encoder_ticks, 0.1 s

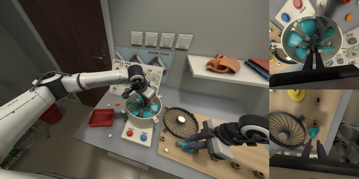R joints 96 72 -121 128 -94 51 -27, 344 -219 84, 6 34 -94, -98 18 0, 22. L joints 78 23 -82 96 -115 76 37, 527 6 152, 31 -22 -92, 59 81 0, 11. Torso joints 390. Base. Head 10 42. Camera 152 15 585, 73 13 -67, 18 -98 0
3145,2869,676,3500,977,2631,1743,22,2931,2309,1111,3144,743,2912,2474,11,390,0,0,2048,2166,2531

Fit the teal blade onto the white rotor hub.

3117,2826,674,3475,955,2602,1764,17,2946,2309,1122,3149,758,2927,2473,0,390,0,0,2048,2167,2530
